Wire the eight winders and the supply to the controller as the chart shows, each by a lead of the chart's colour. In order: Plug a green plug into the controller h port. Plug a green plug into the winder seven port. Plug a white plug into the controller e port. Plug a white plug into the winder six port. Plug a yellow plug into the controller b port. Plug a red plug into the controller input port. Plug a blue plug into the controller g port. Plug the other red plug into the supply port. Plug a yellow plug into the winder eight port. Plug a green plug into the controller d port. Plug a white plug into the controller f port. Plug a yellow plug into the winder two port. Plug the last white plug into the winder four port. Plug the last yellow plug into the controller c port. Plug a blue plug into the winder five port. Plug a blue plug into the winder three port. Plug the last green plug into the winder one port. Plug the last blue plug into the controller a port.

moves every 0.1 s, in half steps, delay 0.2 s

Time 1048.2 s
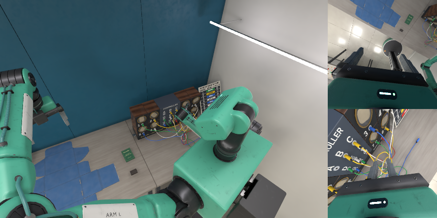C545 R553764487523581554592500460026e612754406 L406628342500600500570500571110e447589260

R613518523497534503500
R612516525497532501500e534496495
R613516523497532501500e532494499
R613516523497532503500e530494498
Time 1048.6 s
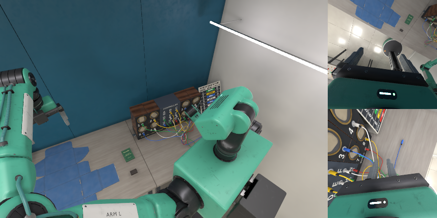C545 R576768491534583544579501439026e619754403 L406628342500600500570500571110e447589260

R611518522497530503500
R610516524497528501500
R605526522499526502500
R597544520499524502500
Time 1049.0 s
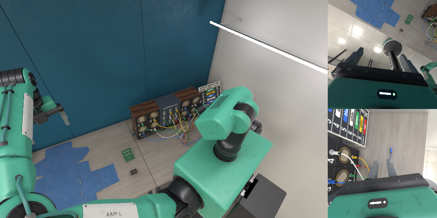C545 R599772496541585534563500423026e625753402 L406627342500600500570500571110e447589260

R574564513499520502500e513498492
R544576507499516502500e503502492
R518570502499510502500
R504550499500506500500
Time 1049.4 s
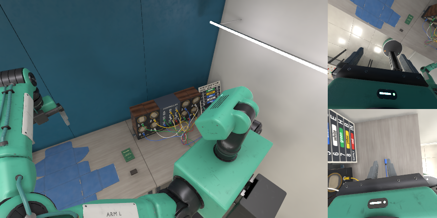C545 R617782499544586526550500413026e627752400 L406627342500600500570500571110e447589260

R503526499
R501510496
hold
hold
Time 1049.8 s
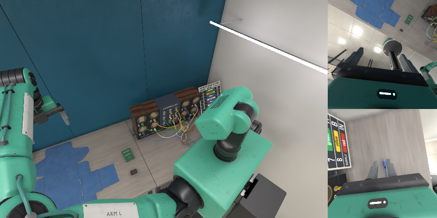C545 R618792500545586524546500411026e626753399 L406628342500600500570500571110e447589260

hold
hold
hold
R498500499
hold
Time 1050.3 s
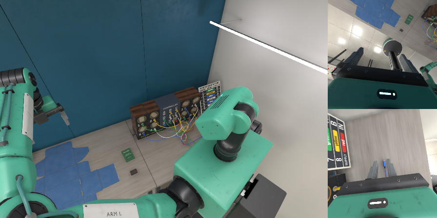C545 R618792499545586524547500411026e626753399 L406627342500600500570500571110e447589260

R499498497
hold
hold
R503528499499500502500
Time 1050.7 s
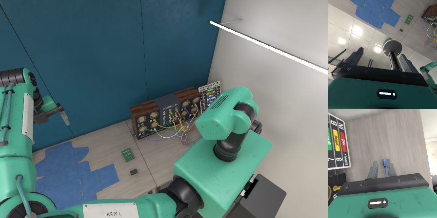C545 R618792499545586524547500412026e626753399 L406627342500600500570500571110e447589260

R502558501499502504500
R503576499
R502578501499500502500
R503584499499500502500e490500503
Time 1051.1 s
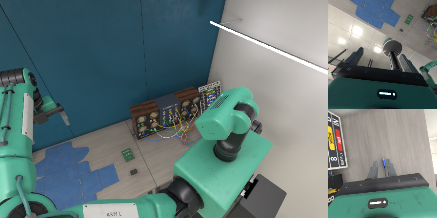C545 R618802499544587523546500411026e624754398 L406627342500600500570500571110e447589260

R500582500e491500507
R501560498
R501530498
hold
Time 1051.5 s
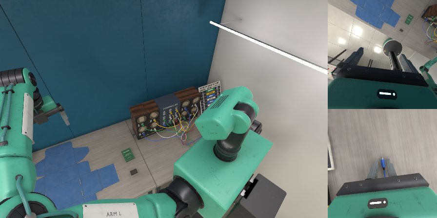C545 R618818499544587522546500411026e622754399 L406628342500600500570500571110e447589260

hold
R503498499499500502500
hold
hold
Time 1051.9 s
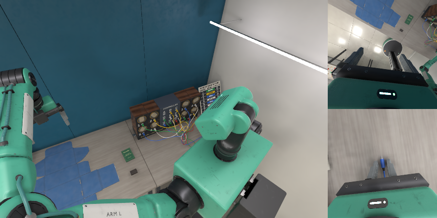C545 R618819499543587522546500411026e622754399 L406627342500600500570500571110e447589260

R500500500500500500474
R500502500
hold
hold
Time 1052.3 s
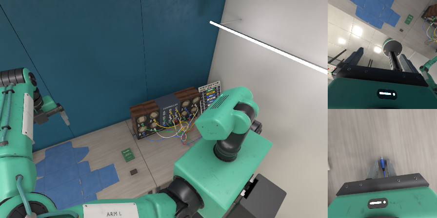C545 R618819499543588522546500411011e621754400 L406627342500600500570500571110e447589260

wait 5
R503500497
hold
hold
hold
R500476500500498500500
